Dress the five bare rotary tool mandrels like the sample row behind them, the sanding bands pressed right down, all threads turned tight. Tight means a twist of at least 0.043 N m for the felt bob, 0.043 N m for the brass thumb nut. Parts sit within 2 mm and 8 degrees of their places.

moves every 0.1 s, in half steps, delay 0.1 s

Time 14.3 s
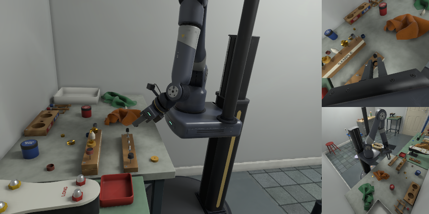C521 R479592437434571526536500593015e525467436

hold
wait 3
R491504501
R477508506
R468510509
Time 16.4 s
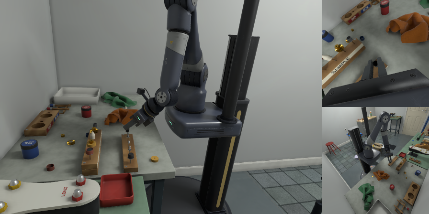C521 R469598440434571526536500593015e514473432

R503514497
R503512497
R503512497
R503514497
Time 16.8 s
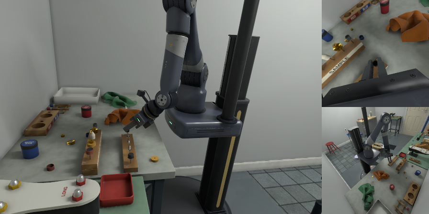C521 R469600440433570526537500593015e513475430

R503514497
hold
hold
R503508497
R503502497
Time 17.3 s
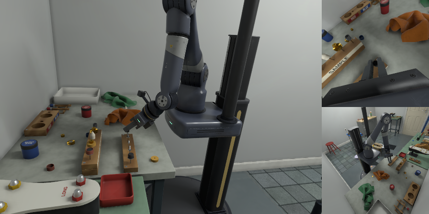C521 R469600440433570526537500593015e513475430

R503500497
R503498497499498497500
hold
hold
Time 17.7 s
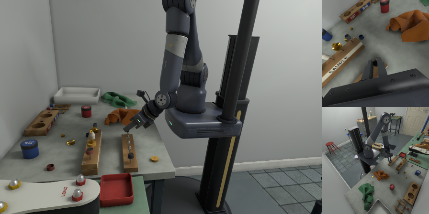C521 R469600440434571525536500593015e513475431

R503500499
hold
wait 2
R503500499500500500510
R503500499500500500508
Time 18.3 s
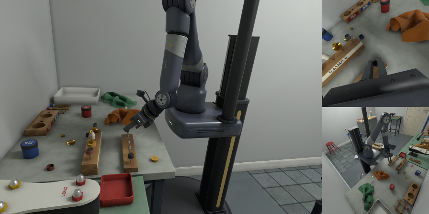C521 R469600440434571525536500593015e513475431

hold
hold
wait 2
R503486497
R501470496
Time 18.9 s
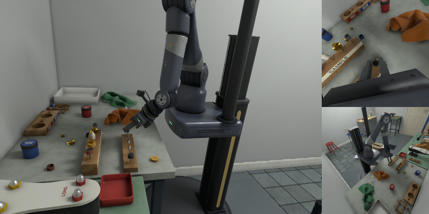C521 R469600440434571525536500593023e513474431

R497452491500496500500
R488440479501490498516
R466444456499484496500
R440456429499476496500
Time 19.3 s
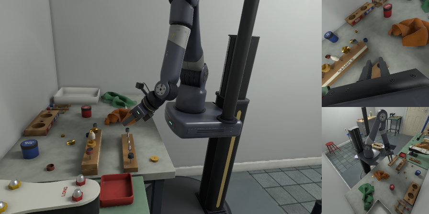C521 R467589437434572522531500595027e518464444

R427472410500472494500
R423486405500470494500
R419494402500470494500
R419500402500472494500
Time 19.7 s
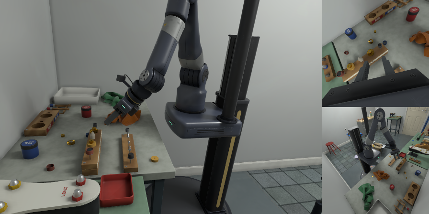C521 R453584421434575510513499599039e515465446

R423506405500472494500
R429512413500472494500
R437516426499476496500
R448522438499480496500
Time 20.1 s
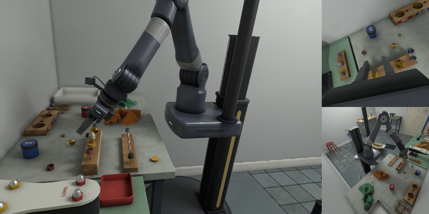C521 R433585398438579495490499600039e504473439

R455530448499486496500
R461536457499490497500
R468544469498492499500
R472550477501492498500
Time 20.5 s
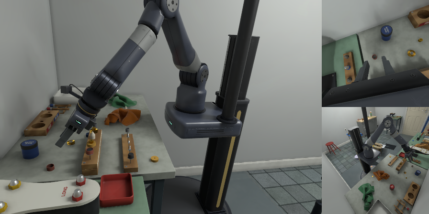C521 R423591388441580489480500598039e496482434

R481542486501492498500
R492528493
R501514498
R503506499
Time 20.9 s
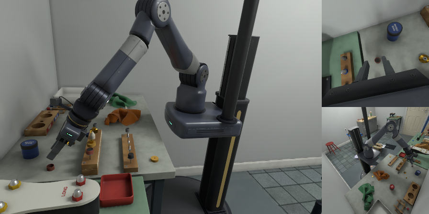C521 R419599386443581486476500597039e492487432

hold
hold
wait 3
R497508497
R492520498500498500500
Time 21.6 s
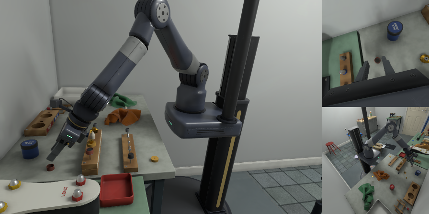C521 R419600386443581486476500597039e492487432

R488530498
R486534498
R489534496
R495528496
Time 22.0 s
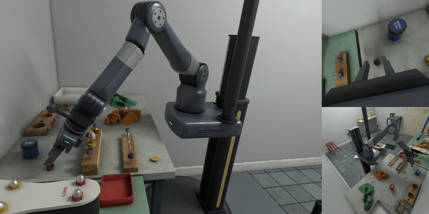C521 R416606385443581486476500597039e488493430

R499524497
R501520498
hold
R503502499
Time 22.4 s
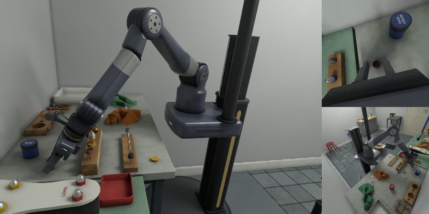C521 R415611385443581486475500597039e486496428

hold
hold
hold
R504500501500500500461
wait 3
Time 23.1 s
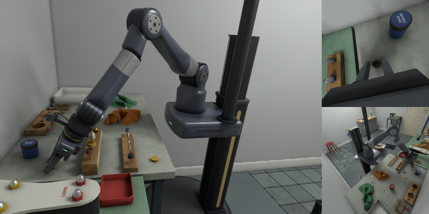C521 R415611385443581485475500597026e486496429

hold
hold
R503498499
R503488499
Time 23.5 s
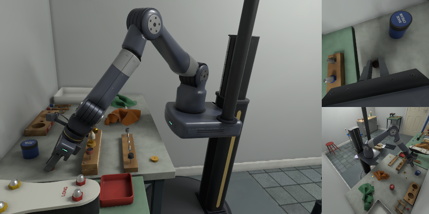C521 R415611385443581485475500597021e486496429

R503474499
R504454499
R510436501500502500500
R528420504
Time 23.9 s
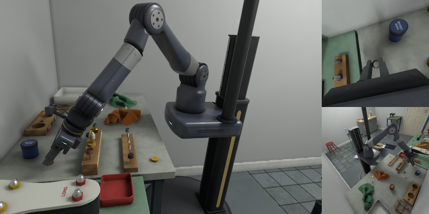C521 R415603385443581485476500597021e488492430

R552412508500502500500
R580424512
R600446516
R614468518502498501500
